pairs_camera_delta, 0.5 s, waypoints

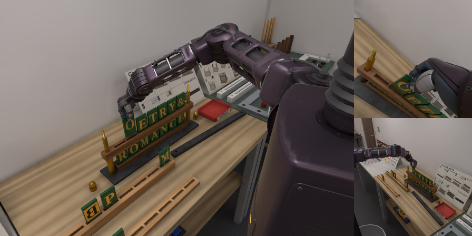R -180 -1 890, 2 81 58, -74 -39 56, 4, tips 13 32 104, 20 48 105, 5 49 105, -9 35 47, -18 35 43. Base. Camera 729, -1 -82 -58

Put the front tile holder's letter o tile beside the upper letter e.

position x=+3 y=+13 z=+8 rotation rx=+1.0 ry=-0.2 rz=+1.1 grip=-4 thumb thumb_x=+1 thumb_y=+11 thumb_z=-4 index index_x=-1 index_y=-5 index_z=-2 middle middle_x=-1 middle_y=-6 middle_z=-3 ring ring_x=+0 ring_y=+0 ring_z=+0 little little_x=+0 little_y=+0 little_z=+0 | base forward=+0 left=+0 turn_left=+0.0
